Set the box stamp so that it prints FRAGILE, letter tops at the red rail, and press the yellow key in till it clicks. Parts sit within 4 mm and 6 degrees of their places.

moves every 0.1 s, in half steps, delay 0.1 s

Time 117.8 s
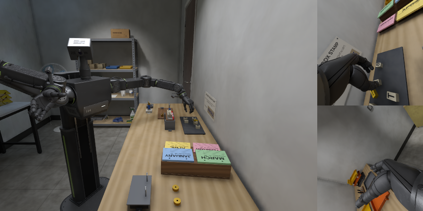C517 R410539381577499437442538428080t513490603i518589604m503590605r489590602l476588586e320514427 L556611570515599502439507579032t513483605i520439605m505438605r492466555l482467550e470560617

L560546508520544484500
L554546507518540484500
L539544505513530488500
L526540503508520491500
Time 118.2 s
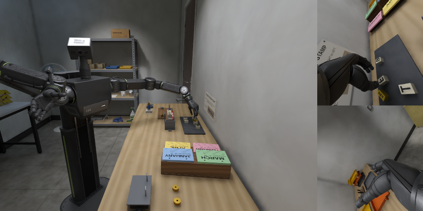C517 R410539381577499437442538428080t513490603i518589604m503590605r489590602l476588586e320513426 L567619571524597508460502592032t513483605i520439605m505438605r492466555l482467550e478563605

L511528501
L504518501503504497500
hold
hold
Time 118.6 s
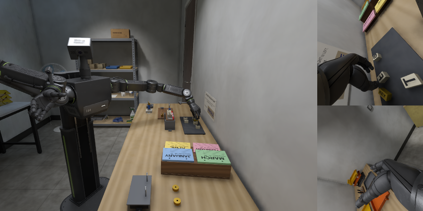C517 R410539381577499437442538428080t513490603i518589604m503590605r489590602l476588586e320513426 L570624571528596509468500595032t513483605i520439605m505438605r492466555l482467550e481567599

L498500501
hold
hold
L496504501
L496514501
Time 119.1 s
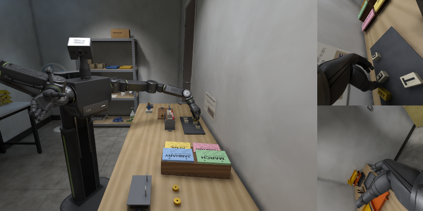C517 R410539381577499437442538428080t513490603i518589604m503590605r489590602l476588586e320513426 L570625571528596510468500595032t513483605i520439605m505438605r492466555l482467550e482567599

L496530501
L496544499t500497500i500503500m500502500
L496544499t500495500i500505500m500504500
L498534499t500495500i500505500m500504500
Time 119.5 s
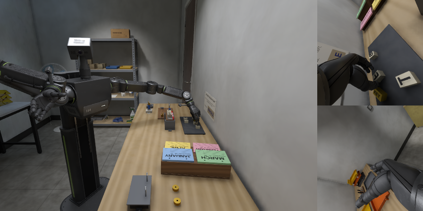C517 R410539381577499437442538428080t513490603i518589604m503590605r489590602l476588586e320513426 L570630572528596510468500595029t513481605i520440605m505439605r492466555l482467550e482569598

L498520501t500495500i500505500m500504500
Lt500496500i500504500m500504500
Li499502500m500501500
Lt501489496i499506498m500505498r500500499l500500499
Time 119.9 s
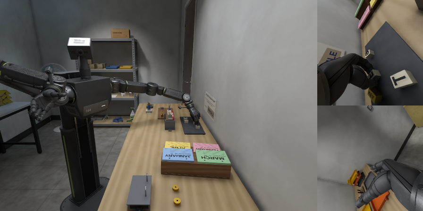C517 R410539381577499437442538428080t513490603i518589604m503590605r489590602l476588586e320513426 L570633572528596510468500595019t513476605i520445606m505444605r492466555l482467550e482572597

Lt502481493i498510497m500508497r500500497l500500498
Lt501483494i499509497
L498492501t501485495i499509497l501500498
L498484501r500500498l501500498
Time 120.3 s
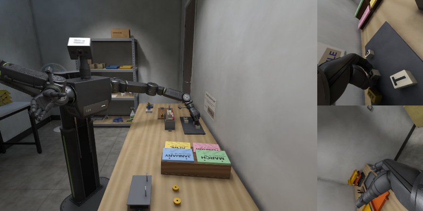C517 R410539381577499437442538428080t513490603i518589604m503590605r489590602l476588586e320513426 L570634572528596510468500595015t513474604i520446605m506445604r492466553l482467548e482572596

L498468501t502486496m499506498r500500498
L496454499t502487496i499508498r500500498l500500498
L496454501t502488496i499507498m499505498r500500498l500500498
L496464501t501489496r500500498
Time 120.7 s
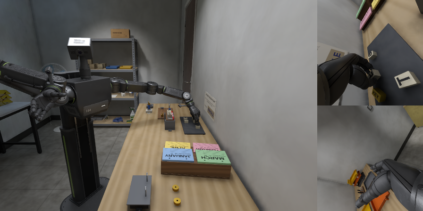C517 R410539381577499437442538428080t513490603i518589604m503590605r489590602l476588586e320513426 L570629571528596510468500595015t513474604i520446605m505446605r492467551l483467546e482570598

L498478501t501490497i499506498r500499498l500499498
Lm500504498
Lt501489497
Lt501488496i499507498m500505498r499499499l500499499
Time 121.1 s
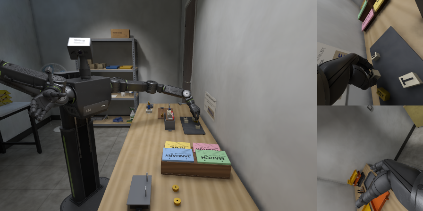C517 R410539381577499437442538428080t513490603i518589604m503590605r489590602l476588586e320513426 L570626571528596510468500595016t513474604i520447605m505446604r492466548l482466544e481568599

Lt501487496
Lt502486496i498508498
Lm500506498r500499499l500499499
L496498499500498500500
L496498499500494500500t501487496r500499499
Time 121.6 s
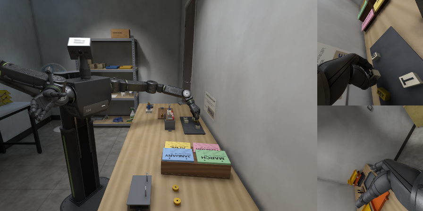C517 R410539381577499437442538428080t513490603i518589604m503590605r489590602l476588586e320513426 L570625571528596510468500595015t513474604i520446605m505446604r491465547l482465543e481568599

L493498498500484500500e496486516
L491498496498472501500t501489497i500507498m500504499
L488498493498462501500t501490497
L486498494498454501500
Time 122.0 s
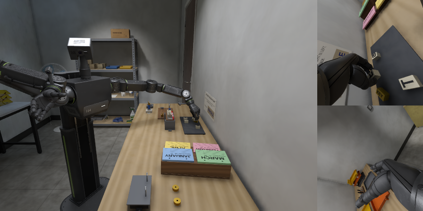C517 R410539381577499437442538428080t513490603i518589604m503590605r489590602l476588586e320513427 L570626571527596512462500592016t513474604i520446605m505446604r492464547l482465542e480566601

L485498492498452499500t501491497i499506498
L485498492498450499500t501492498
L485496492498450499500i499505499m499504499
L485496492498448499500t501491498
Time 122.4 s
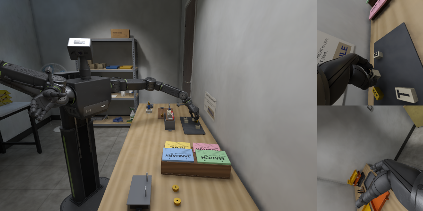C517 R410539381577499437442538428080t513490603i518589604m503590605r489590602l476588586e320514427 L568626571523596518440500580016t513475604i520447605m506446605r492464547l482465542e478563606

L487496491499448498500t501490498
L487496491499448498500e501482496
L487496491499448498500t501492498m500503499e505486490
L488496493499448498500t501494499i499504499m500502499l500500501e507486488
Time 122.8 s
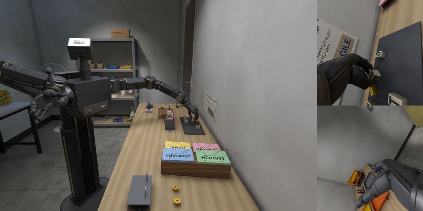C517 R410539381577499437442538428080t513490603i518589604m503590605r489590602l476588586e320514427 L566626569518596523420500560016t513475604i520446606m505446605r492464547l482465542e477560607

L488498493499448498500t501496499i499503499m500501499r500500501
L488496493498448499500t501497499r500500502l500501502
L488498493498448499500t500498499i500502499r500501503l501501502
L488496493499446498500t500497499l501501502
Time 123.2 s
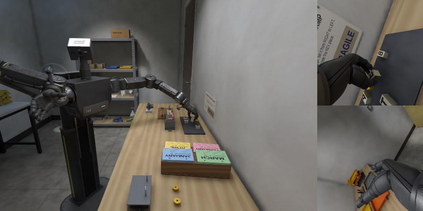C517 R410539381577499437442538428080t513490603i518589604m503590605r489590602l476588586e320514427 L564626568511596527407501536017t513475605i520446606m505445605r492464548l482465543e479558605

L488500493500448500500t501493498i500503499
L486502494500448500500t501489497i499505498m500503499
L486506494500448500500t501487496i499506498m500505498r500499498l500499499
L486508496500448500500t501487496i499507498
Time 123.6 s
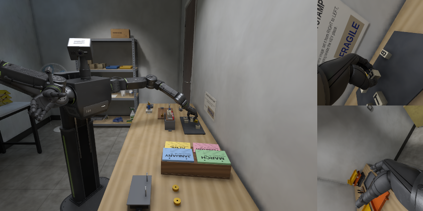C517 R410539381577499437442538428080t513490603i518589604m503590605r489590602l476588586e320514427 L562626567504596528400501509017t513475604i520446605m505445604r492465550l482466545e481558602

L488510493499448498500t501486496i499508498m500506498l500500498
L488514495499448498500r500499498l500500499e519504451
L486514496500448500500l500500499
L486514496500450500500t502487496
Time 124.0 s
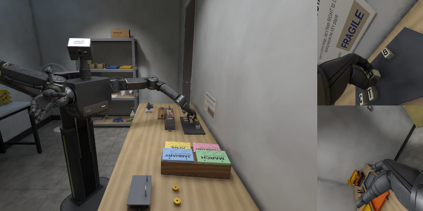C517 R410539381577499437442538428080t513490603i518589604m503590605r489590602l476588586e320514427 L560627566496596528402502480016t512474604i520447605m505446604r492464548l482465543e484559596

L488512495500454500500t502489497i499507498m500505498
L488514495500458500500t501490497i499506498
L491514496500470500500t501491498m500504499
L493514498500480500500
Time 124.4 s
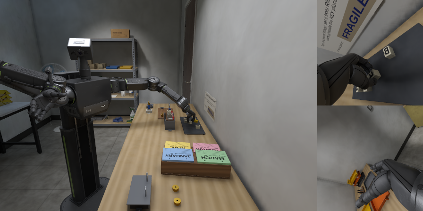C517 R410539381577499437442538428080t513490603i518589604m503590605r489590602l476588586e320514427 L558630566489596526410501456016t513474604i520447605m505446604r492464547l482465543e486560589

L496514501i499505499
L496512501t501491498m500503499
L498508501t501492498
L498504501t501493498i500504499m500502499
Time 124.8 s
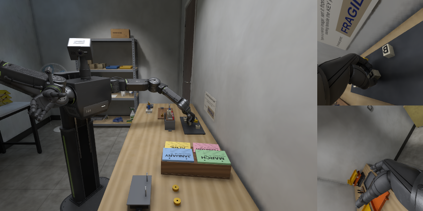C517 R410539381577499437442538428080t513490603i518589604m503590605r489590602l476588586e320514427 L557632565487596525415501448016t513475604i520446605m505446605r492464547l482465543e487562586

Lt501494498
Lt501495499i500503499r500501501l500500501
Lm499502500r500501502
Lt501494499
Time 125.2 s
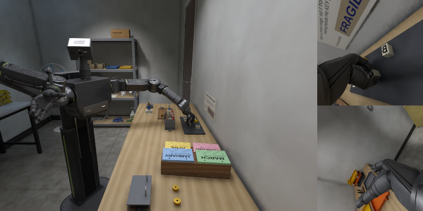C517 R410539381577499437442538428080t513490603i518589604m503590605r489590602l476588586e320514427 L557633565487596525415501448017t513475604i520447605m506446605r492464547l482465543e487562586

Lt501493498i499504499m500502499
Li499505499m500503499
Lt500495499i500504499m500502499
L498500501t500498500i500501500m500501500
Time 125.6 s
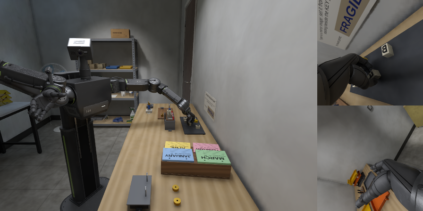C517 R410539381577499437442538428080t513490603i518589604m503590605r489590602l476588586e320514427 L557633565487596525415501448017t513475604i520446605m505446605r492465549l481465544e487562586

Lt500501500i500499500m500499500
L498502501t500501500i500498500m500498500
L498498501t500499500i500500499m499500500
L498490501t501500500i500499500m500499500
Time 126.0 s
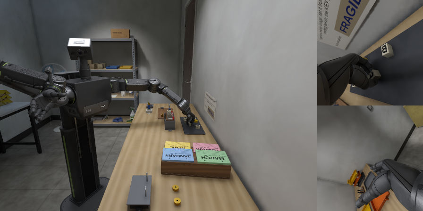C517 R410539381577499437442538428080t513490603i518589604m503590605r489590602l476588586e320514427 L557633565487596525415501448019t513477605i520445606m505445605r492465549l481465544e487562586

L498476501t500503500i500496500m500496500
L498456501498508501500t500511499i500490500m500490500r500501502l501501502
L499444502496516501500t500512500i500489500m500490500r500501504l500501502
L499450502492528502500t500509500l501502503
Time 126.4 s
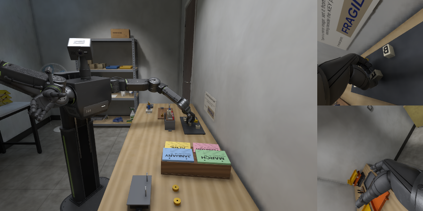C517 R410539381577499437442538428080t513490603i518589604m503590605r489590602l476588586e320514427 L557631565487596525414501449026t513480605i520441605m505440605r492465549l482465544e487561587

L499466504488538503500t500504500r500500503l501502503e481478549
L499482504487544504500t500501500
L501492504485548504500r500500502
L501496502485550504500l500500501
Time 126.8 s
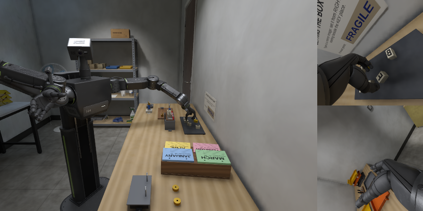C517 R410539381577499437442538428080t513490603i518589604m503590605r489590602l476588586e320514427 L557625565489597522406498465042t513488604i520433605m505433605r492466553l483468548e484557594

L501496502483550505500
L499496502483550505500r500500501
L499498504483550505500l500500501
L499498504484550503500r500501501
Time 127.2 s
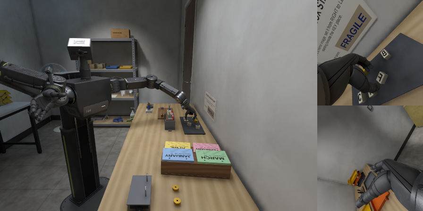C517 R410539381577499437442538428080t513490603i518589604m503590605r489590602l476588586e320514427 L558624565492598516401493491042t513488605i520433605m505433605r492466555l482468549e481558602

L501498504484550503500l500499501
L501498504484550503500
L501498504485550504500
L501498504485550504500
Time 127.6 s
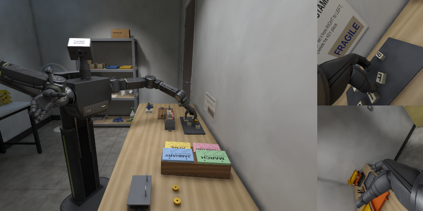C517 R410539381577499437442538428080t513490603i518589604m503590605r489590602l476588586e320514427 L558624566493599510402491519042t513488605i520433605m505433605r492467556l482467550e478559607

L501496504483550505500
L501498504482550503500
L503496503482550503500
L503498503484550503500
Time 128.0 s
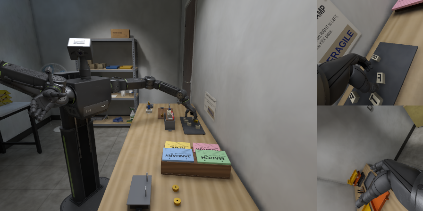C517 R410539381577499437442538428080t513490603i518589604m503590605r489590602l476588586e320514427 L558624566491600503411491545042t513488605i520433605m505433605r492467556l482467550e477561608

L501498502484552503500
L501498502485552504500
L501498502485552504500
L501498502485548504500
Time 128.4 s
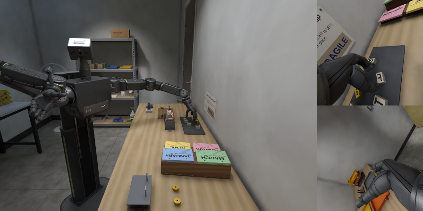C517 R410539381577499437442538428080t513490603i518589604m503590605r489590602l476588586e320514427 L559624566489599497427494568042t513488605i520433605m505433605r492467556l482467550e478564605

L500498500486544502500
L500498500488534501500
L498498501492522500500
L498498501496512501500
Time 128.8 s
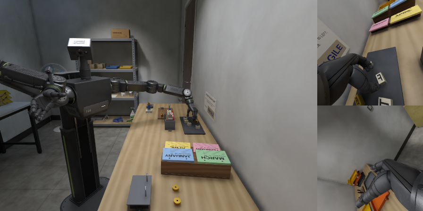C517 R410539381577499437442538428080t513490603i518589604m503590605r489590602l476588586e320514427 L559624566486599493446499584042t513488605i520433605m505433605r492467556l482467550e483568597

hold
hold
L496498499
hold
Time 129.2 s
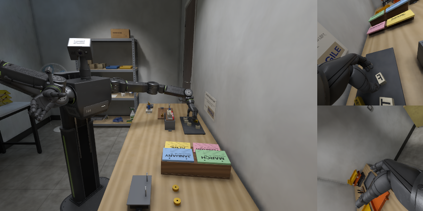C517 R410539381577499437442538428080t513490603i518589604m503590605r489590602l476588586e320514427 L559624566485599492450500587042t513488605i520433605m505433605r492467556l482467550e484569593

hold
hold
L495504497
L491514496
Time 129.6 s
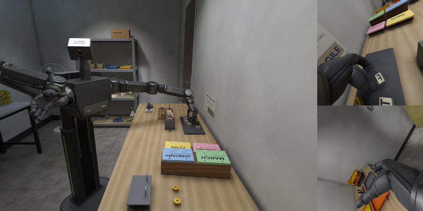C517 R410539381577499437442538428080t513490603i518589604m503590605r489590602l476588586e320514427 L559624566485599492450500587042t513488605i520433605m505433605r492467556l482467550e484569594

L488530495
L488544493t500497500i500503500m500502500
L490542495t500495500i500505500m500505500e500512494
L493534498t500495500
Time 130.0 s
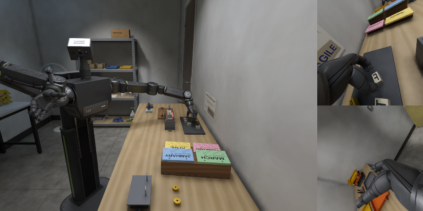C517 R410539381577499437442538428080t513490603i518589604m503590605r489590602l476588586e320514427 L558629565485599492450500587040t513487605i520435605m505434605r492467556l482467550e483570595

L496520499t500495500i500505500m500505500
Lt500496500i500504500m501504500
Li499502500m500501500
Lt501486497i499507499m500506499r500499498l500500499
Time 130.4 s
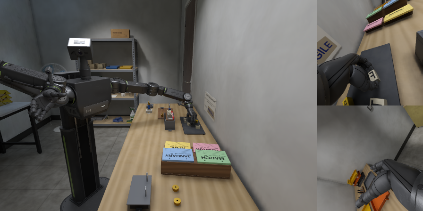C517 R410539381577499437442538428080t513490603i518589604m503590605r489590602l476588586e320514427 L557633565485599492450500587029t513482605i520440605m505440605r492467556l482467550e483571594

Lt501479494i499510497m500509497r500500497l500500498
L498496501t501482495l501500498
L498490501t501485496i499509498r500500498l501500498
L498480501t501488497i499507499m499507498r500500498l501500498
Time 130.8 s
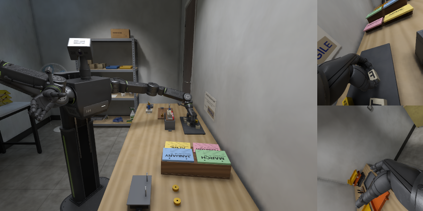C517 R410539381577499437442538428080t513490603i518589604m503590605r489590602l476588586e320514427 L557633565485599492450500587025t513479604i520442605m506441605r492466553l482467548e483571594

L496460501t501489498i499506499m499506499r500500498l500500498
L496446501t501491498i499505499m499505499r500500498l500500498
L496444501t501493498i499504499m500504499r500500498l500500498
L498456499t501495499i500503499m500503499r500500498
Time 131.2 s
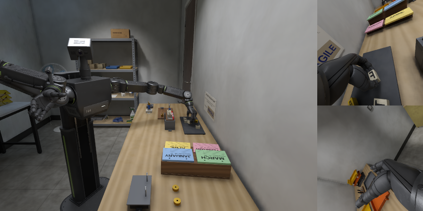C517 R410539381577499437442538428080t513490603i518589604m503590605r489590602l476588586e320514427 L557627565485599492450500587026t513480604i520442605m505441605r492466551l482467546e483569596

L498472501t500496499m500502499r499499499l500499499
hold
Lt500493499m500503499
Lt500491498i499504499r500499500
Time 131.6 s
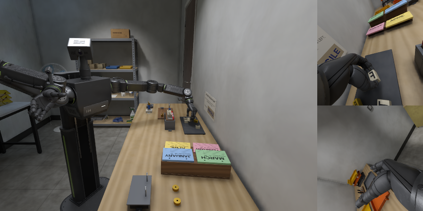C517 R410539381577499437442538428080t513490603i518589604m503590605r489590602l476588586e320514427 L557623565485599492450500587027t513481604i520442605m505441605r491466549l482466545e482567598

Lt501490498i499505499m500504499r500499499l500499499
hold
L498496499r500499498
L498488499l500500499
L494472500
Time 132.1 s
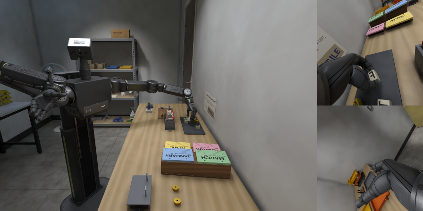C517 R410539381577499437442538428080t513490603i518589604m503590605r489590602l476588586e320514427 L557623565485599492450500587026t513480604i520442605m505441605r492465548l482465544e482567598

L485442498498492499500
L474414497497484497500
L459396495496472495500
L444396493496462495500
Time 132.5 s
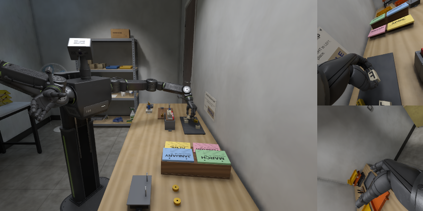C517 R410539381577499437442538428080t513490603i518589604m503590605r489590602l476588586e320514427 L556616565486599491447500585026t513480604i520442605m505441605r492464547l482465543e480563603

L433420492496454493500
L428448489496450493500
L425474486494448493500
L427488484493448491500
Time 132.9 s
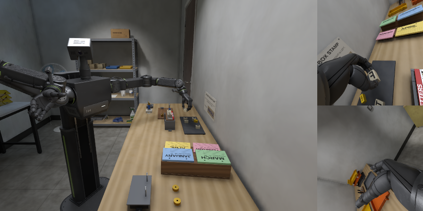C517 R410539381577498436442538428080t513490603i518589604m503590605r489590602l476588586e320514427 L548603564492599488430503571026t513480604i520442605m505441605r492464547l482465543e469559618

L425494484493448491500
L425496486493448491500
L425496486494448493500
L427496486494448493500
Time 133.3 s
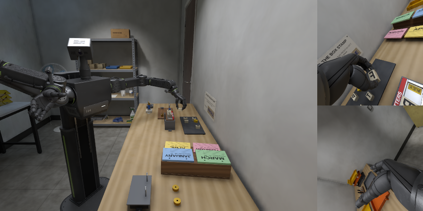C517 R410539381577499436442538428080t513490603i518589604m503590605r489590602l476588586e320514427 L537602562501599484413508548026t513480604i520442605m505441605r492464547l482465543e458559627

L427498486493448491500
L430502487495448491500
L434510488495452491500
L440522488496456493500
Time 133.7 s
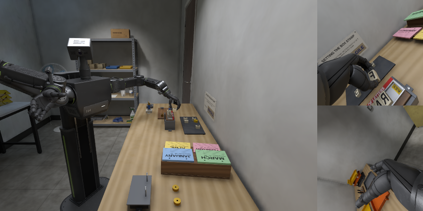C517 R410539381577499436442538428080t513490603i518589604m503590605r489590602l476588586e320514426 L526602559510598484403513522026t513480604i520442605m505441605r492464547l482465543e452560631

L454534492496466495500
L469542494497478497500
L482536497498488499500
L491528498
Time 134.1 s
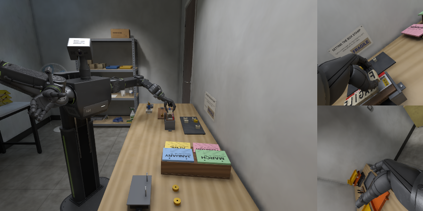C517 R410539381577499437442538428080t513490603i518589604m503590605r489590602l476588586e320514426 L518606558516597484401517502026t513480604i520442605m505441605r492464547l482465543e451560632

hold
L496508501
hold
hold
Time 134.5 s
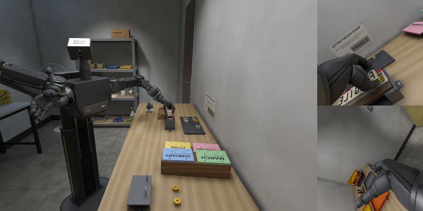C517 R410539381577499437442538428080t513490603i518589604m503590605r489590602l476588586e320514426 L517610557517597484401517499026t513480604i520442605m505441605r492464547l482465543e452560631

hold
L498498501
hold
L499500502
L502504506501498498500
L500508506
L500510506
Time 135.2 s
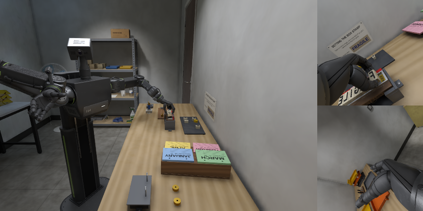C517 R410539381577499437442538428080t513490603i518589604m503590605r489590602l476588586e320514426 L518610558517597484401517499026t513480604i520442605m505441605r492464547l482465543e452560631

L497510503500500500500
L495508504501500502500
L497508503500500508500
L501508502501500516500
